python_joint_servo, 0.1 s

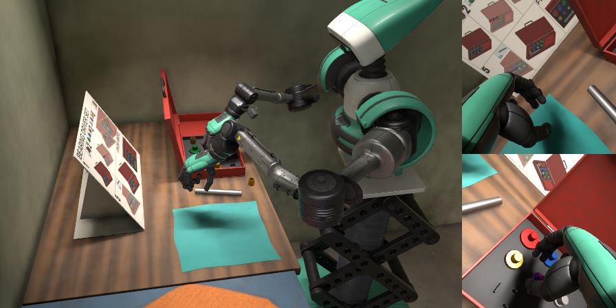R joints 35 45 -32 124 40 -80 27, 484 -149 66, -1 0 -100, 94 34 -1, 36, tips 15 21 125, 24 72 126, 6 72 125, -10 40 66, -21 40 59. L joints 85 47 -82 112 49 -72 61, 539 106 95, 0 0 -100, -99 14 0, 31, tips 14 -24 124, 24 -69 125, 6 -70 125, -10 -40 66, -21 -39 60. Torso joints 220. Base. Camera 482 1118 810, -3 -86 -51, -100 2 3
right.servo_j([0.611, 0.794, -0.557, 2.156, 0.694, -1.390, 0.478])
right.gripper.move(0.036)
right.move_thumb(0.015, 0.021, 0.125)
right.move_index(0.024, 0.072, 0.126)
right.move_middle(0.006, 0.072, 0.125)
right.move_ring(-0.010, 0.040, 0.066)
right.move_little(-0.021, 0.040, 0.059)
left.servo_j([1.489, 0.826, -1.438, 1.957, 0.854, -1.249, 1.063])
left.gripper.move(0.031)
left.move_thumb(0.014, -0.024, 0.124)
left.move_index(0.024, -0.069, 0.125)
left.move_middle(0.006, -0.070, 0.125)
left.move_ring(-0.010, -0.040, 0.066)
left.move_little(-0.021, -0.039, 0.060)
torso.move(0.220)
base.move(0.000, 0.000, 0.000)

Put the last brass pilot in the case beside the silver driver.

right.servo_j([0.611, 0.794, -0.558, 2.155, 0.693, -1.389, 0.478])
right.move_ring(-0.010, 0.040, 0.065)
left.servo_j([1.488, 0.825, -1.438, 1.956, 0.853, -1.248, 1.063])
left.move_thumb(0.014, -0.025, 0.124)
left.move_middle(0.006, -0.069, 0.125)
left.move_ring(-0.010, -0.041, 0.066)
base.move(-0.051, 0.015, 0.059)
